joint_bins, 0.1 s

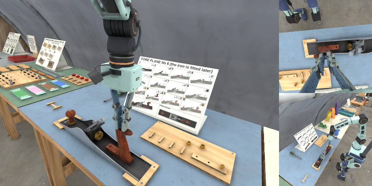R joints -44 19 -18 109 8 53 12, 421 211 149, -1 0 -100, -17 99 0, 10. Torso joints 309. Base. Camera 136 -51 423, 75 53 -41, 59 -81 4

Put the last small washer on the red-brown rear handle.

128 128 128 128 128 128 128 14 128 128 128 128
